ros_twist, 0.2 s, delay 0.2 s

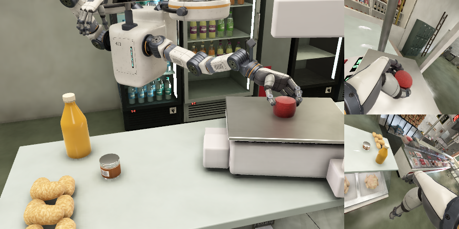R 320 55 350, 0 0 -100, 100 0 0, 96, tips 15 -12 123, 21 106 124, 4 106 125, -13 107 122, -28 104 102. L 352 844 199, 70 51 -50, 58 -81 -1, 59, tips 16 -9 125, 21 -81 125, 4 -84 125, -12 -81 122, -27 -96 107. Camera 1287 1037 603, -75 -49 -44, -53 85 -4

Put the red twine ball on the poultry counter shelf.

right_twist: {linear: {x: 0.000, y: 0.000, z: 0.000}, angular: {x: 0.00, y: 0.00, z: 0.00}}
right_gripper: {position: 0.096}
right_thumb: {thumb_x: 0.000, thumb_y: 0.000, thumb_z: 0.000}
right_index: {index_x: 0.000, index_y: 0.000, index_z: 0.000}
right_middle: {middle_x: 0.000, middle_y: 0.000, middle_z: 0.000}
right_ring: {ring_x: 0.000, ring_y: 0.000, ring_z: 0.000}
right_little: {little_x: 0.000, little_y: 0.000, little_z: 0.000}
left_twist: {linear: {x: 0.013, y: -0.010, z: 0.061}, angular: {x: 0.00, y: 0.00, z: 0.00}}
left_gripper: {position: 0.038}
left_thumb: {thumb_x: -0.001, thumb_y: -0.006, thumb_z: -0.003}
left_index: {index_x: 0.001, index_y: 0.014, index_z: 0.000}
left_middle: {middle_x: 0.000, middle_y: 0.008, middle_z: -0.001}
left_ring: {ring_x: -0.001, ring_y: 0.005, ring_z: 0.001}
left_little: {little_x: 0.000, little_y: 0.000, little_z: 0.000}
